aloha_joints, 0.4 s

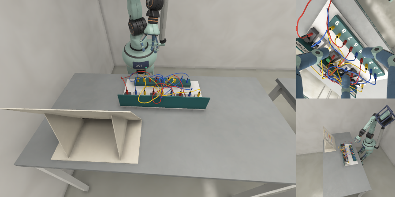R joints -22 -18 132 -24 47 -62, 312 57 233, 29 -14 -95, -11 98 -18, 67, tips 0 -42 144, 36 21 144, -36 21 143. Torso joints 255. Base. Camera 1130 -36 688, -67 6 -74, 11 99 -2
[-0.380, -0.318, 2.311, -0.412, 0.816, -1.083, 0.47, 0.000, -0.042, 0.144, 0.036, 0.021, 0.144, -0.036, 0.021, 0.143, 0.255, 0.000, 0.000, 0.000]

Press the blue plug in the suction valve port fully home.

[-0.542, -0.131, 2.196, -0.643, 0.734, -0.863, 0.47, 0.000, -0.042, 0.144, 0.036, 0.021, 0.144, -0.036, 0.021, 0.143, 0.255, 0.000, 0.000, 0.000]
